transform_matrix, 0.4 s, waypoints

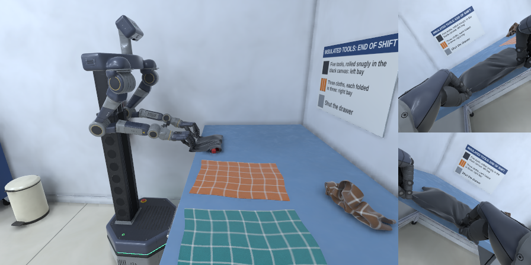R 394 -78 839, 52 19 -83, 84 4 54, 0, tips 15 40 125, 22 50 126, 4 49 125, -13 47 121, -28 49 110. L 395 97 838, 53 -19 -83, -84 3 -54, 0, tips 14 -45 124, 24 -46 124, 2 -49 126, -13 -47 122, -27 -49 109. Base. Camera 587 -1226 1282, -12 95 -30, 99 12 -4
right matrix: -0.136 0.842 0.522 0.394 0.981 0.039 0.192 -0.078 0.141 0.538 -0.831 0.839; gripper: 0.000; thumb: 0.015 0.040 0.125; index: 0.022 0.050 0.126; middle: 0.004 0.049 0.125; ring: -0.013 0.047 0.121; little: -0.028 0.049 0.110
left matrix: -0.128 -0.840 0.528 0.395 -0.981 0.029 -0.191 0.097 0.146 -0.542 -0.827 0.838; gripper: 0.000; thumb: 0.014 -0.045 0.124; index: 0.024 -0.046 0.124; middle: 0.002 -0.049 0.126; ring: -0.013 -0.047 0.122; little: -0.027 -0.049 0.109
base: 0.000 0.000 0.000

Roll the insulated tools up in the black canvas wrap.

right matrix: -0.140 0.828 0.543 0.394 0.980 0.038 0.195 -0.078 0.141 0.560 -0.816 0.823; thumb: 0.016 0.048 0.122; index: 0.021 0.049 0.125; middle: 0.004 0.050 0.124; ring: -0.013 0.052 0.122; little: -0.028 0.053 0.110
left matrix: -0.130 -0.830 0.542 0.394 -0.981 0.029 -0.190 0.097 0.142 -0.556 -0.819 0.822; thumb: 0.016 -0.049 0.122; index: 0.021 -0.046 0.123; middle: 0.004 -0.048 0.124; ring: -0.013 -0.051 0.122; little: -0.027 -0.053 0.109
